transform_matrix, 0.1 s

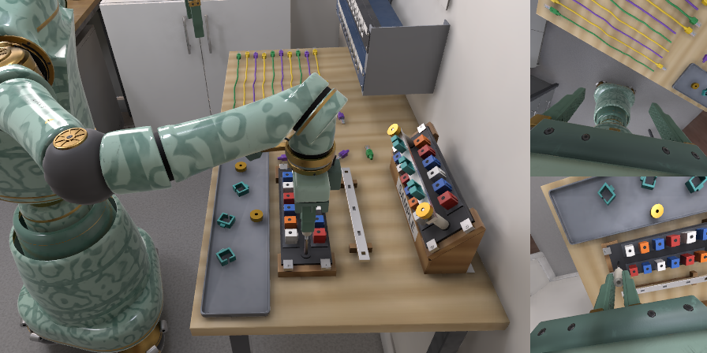R 532 -531 112, 0 0 -100, 27 96 0, 14. L 457 48 228, 0 0 -100, 0 -100 0, 110. Camera 360 -968 625, 18 72 -67, 96 -27 -4
right matrix: -0.962 0.274 -0.005 0.532 0.274 0.962 -0.004 -0.531 0.003 -0.005 -1.000 0.112; gripper: 0.014
left matrix: 1.000 0.000 -0.001 0.457 0.000 -1.000 0.000 0.048 -0.001 0.000 -1.000 0.228; gripper: 0.110

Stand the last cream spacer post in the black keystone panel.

right matrix: -0.962 0.274 -0.004 0.532 0.274 0.962 -0.004 -0.531 0.003 -0.005 -1.000 0.109; gripper: 0.000
left matrix: 1.000 0.001 0.000 0.457 0.001 -1.000 0.000 0.048 0.000 0.000 -1.000 0.228
